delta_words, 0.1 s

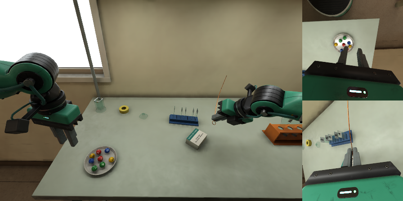R 271 400 447, -30 79 54, 91 41 -10, 4. L -241 331 273, -1 100 -1, -97 -1 23, 27. Base. Head 1 35. Camera 500, 0 57 82, 100 0 0

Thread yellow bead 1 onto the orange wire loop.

R left 17 up 6 near 14 tipaway 3 ccw 8 tipleft 2 close 4 L right 0 B500500500 E501500
